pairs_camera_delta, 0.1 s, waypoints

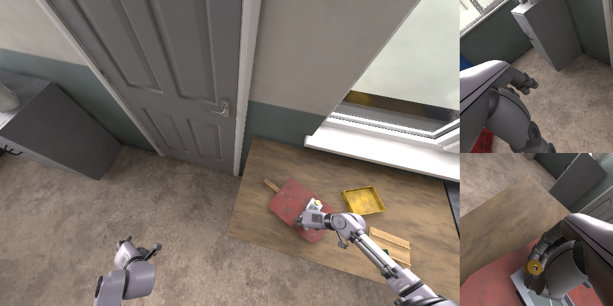R 352 343 833, 1 45 89, -97 -20 11, 17, tips 14 30 124, 22 62 125, 5 61 124, -12 43 55, -28 40 50. L -348 368 681, -5 35 94, 92 39 -10, 96, tips 15 12 123, 26 -105 124, 5 -106 125, -16 -106 122, -40 -102 103. Base. Head -15 63. Camera 952, 0 -46 -89

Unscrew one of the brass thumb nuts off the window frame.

R: position x=-2 y=+1 z=+2 rotation rx=-0.6 ry=-13.5 rz=-25.3 grip=-14 thumb thumb_x=+4 thumb_y=+32 thumb_z=-14 index index_x=-1 index_y=-17 index_z=-6 middle middle_x=+0 middle_y=-14 middle_z=-6 ring ring_x=+0 ring_y=+0 ring_z=+0 little little_x=+0 little_y=+0 little_z=+0 | L: position x=-1 y=+0 z=-1 | base forward=+0 left=+0 turn_left=+0.0 | head pan=+0.6 tilt=+0.0
